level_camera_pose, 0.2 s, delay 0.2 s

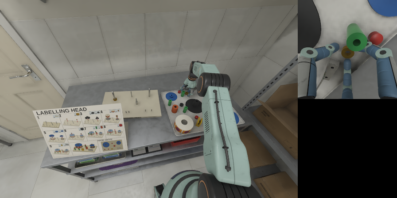R 319 706 672, 0 100 0, -25 0 97, 39, tips 0 -28 147, 23 14 147, -24 14 147. Base. Head -12 50. Camera 1565, 0 76 65, 100 0 0
R580676418500600500475500597039t500500500i500500500m500500500 B500500500 E500500

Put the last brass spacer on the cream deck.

R580677418500600500475500597023t500509500i493496500m507496500
